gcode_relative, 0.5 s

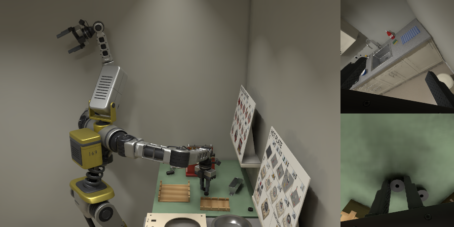R 420 -392 873, 0 1 -100, 11 -99 -1, 26. L -21 277 1624, -78 47 -42, 59 31 -75, 110. Base. Camera -745 -1627 1806, 58 76 -29, 79 -61 -1

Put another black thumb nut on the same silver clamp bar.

T1 G91 G1 X1.2 Y4.1 Z13.4 A0.0 B0.1 C-0.6 S0.0
